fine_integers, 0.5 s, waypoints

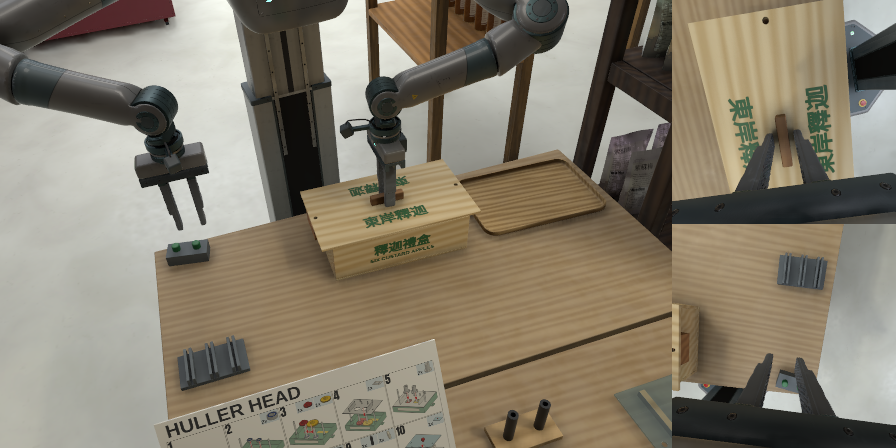R 385 -361 944, 0 1 -100, -10 -100 -1, 36. L 381 85 845, 0 0 -100, -99 10 0, 33. Base. Camera 1349 -341 1692, -72 22 -66, 35 93 -8
38520,-36113,94405,-31322,1561,5,3633,38086,8482,84532,-21063,23296,-16,3268,0,0,0

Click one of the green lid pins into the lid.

31819,-36385,86893,-31422,1610,37,3634,39924,10530,88695,-21096,23286,-46,3454,-40,60,1
